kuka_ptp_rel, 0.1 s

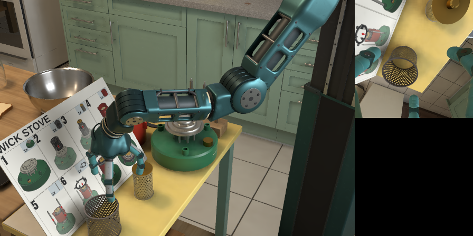R joints 19 29 69 -31 -73 -128, 542 -218 142, 0 0 -100, -36 93 0, 116, tips 0 -66 152, 57 33 153, -57 33 153. Torso joints 813. Base. Camera 903 501 817, -52 -67 -53, -78 62 -1

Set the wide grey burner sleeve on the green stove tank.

PTP_REL {A1 0.08, A2 0.34, A3 -1.26, A4 1.39, A5 2.60, A6 -2.71}
GRIP(116.0)
